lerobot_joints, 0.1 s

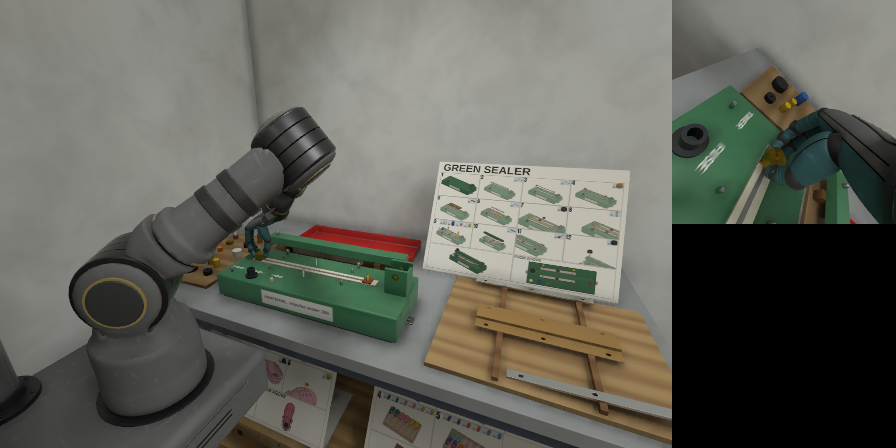R joints 54 54 73 107 -21 45 -66, 447 123 81, 0 -1 -100, 6 100 -1, 16, tips 11 24 104, 20 53 105, 5 52 104. Torso joints 558. Base. Camera -162 -403 437, 84 43 -34, 44 -90 -3
{"j1.pos": 53.5, "j2.pos": 53.6, "j3.pos": 73.4, "j4.pos": 107.4, "j5.pos": -20.9, "j6.pos": 45.1, "j7.pos": -66.2, "grip.pos": 20, "thumb_x.pos": 11.5, "thumb_y.pos": 24.4, "thumb_z.pos": 104.1, "index_x.pos": 20.5, "index_y.pos": 53.1, "index_z.pos": 105.5, "middle_x.pos": 4.7, "middle_y.pos": 52.3, "middle_z.pos": 104.3, "t1.pos": 558.2, "forward.pos": 0.0, "left.pos": 0.0, "turn_left.pos": 0.0}

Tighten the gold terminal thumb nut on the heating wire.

{"j1.pos": 56.2, "j2.pos": 33.5, "j3.pos": 69.5, "j4.pos": 123.2, "j5.pos": -12.8, "j6.pos": 17.6, "j7.pos": -38.1, "grip.pos": 1, "thumb_x.pos": 14.9, "thumb_y.pos": 45.0, "thumb_z.pos": 97.2, "index_x.pos": 18.1, "index_y.pos": 40.5, "index_z.pos": 101.4, "middle_x.pos": 4.5, "middle_y.pos": 44.8, "middle_z.pos": 101.0, "t1.pos": 558.3, "forward.pos": 0.0, "left.pos": 0.0, "turn_left.pos": 0.0}
